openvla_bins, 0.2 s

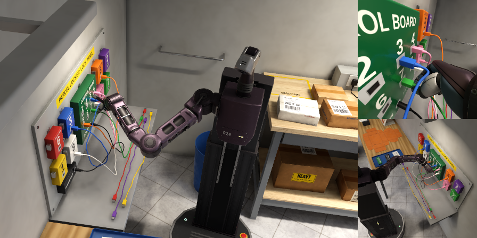R -390 -40 1794, -62 58 52, 12 -59 80, 0, tips 10 32 104, 14 46 105, 6 37 55, -8 34 49, -18 33 45. Base. Camera 2152, 8 -80 -59

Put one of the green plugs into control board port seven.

127 129 126 128 128 128 0 128 128 128 128 128 128 128 128 127 128 129 127 128 128 128 128 128 128
